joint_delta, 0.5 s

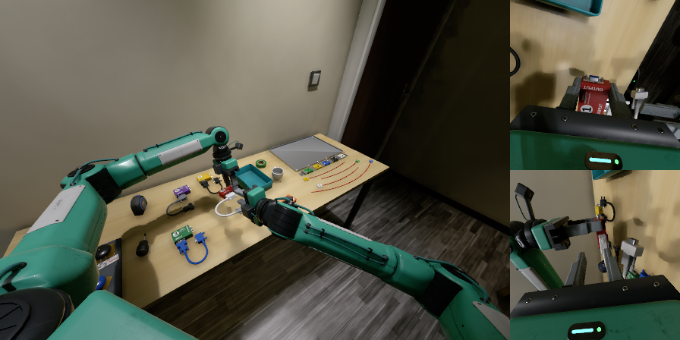R joints 60 11 -79 109 18 -46 136, 526 224 162, 48 81 -34, -17 -29 -94, 30. L joints 73 52 -70 90 99 -94 8, 601 292 118, -17 -29 -94, -47 -82 34, 44. Torso joints 592. Camera 138 31 597, 75 27 -60, 34 -94 0

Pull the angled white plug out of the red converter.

R485485497469490526494500 L500500500499501499500487
